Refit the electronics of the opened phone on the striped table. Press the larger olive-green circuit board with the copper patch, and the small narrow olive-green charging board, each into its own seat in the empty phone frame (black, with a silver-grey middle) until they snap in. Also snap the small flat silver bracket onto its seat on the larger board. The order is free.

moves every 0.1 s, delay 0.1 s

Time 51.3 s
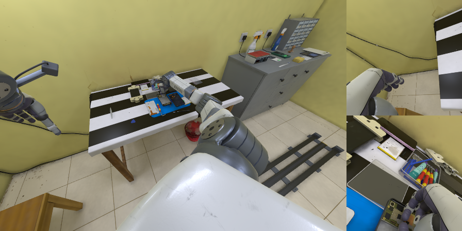C546 R475634439494600495464503593000t517536606i519554609m507545565r490542558l479542552e538586354 L396567311500600500582500442096t515512623i521394624m504394625r487393622l472396602e382537222

R501504501500504501500
R501505501501503501500
hold
hold
hold
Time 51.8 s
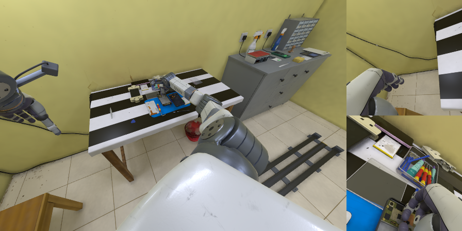C546 R475636439493600496469501595000t517536606i519554609m507545565r490542558l479542552e538587353 L396567311500600500582500442096t515512623i521394624m504394625r487393622l472396602e382537222

hold
Rt500502499i500498499
Rt500499500i500499500
Rt500498500i500502500
Rt500495501i500505500
Rt500496500i499507500m500500502r500499501l500499501
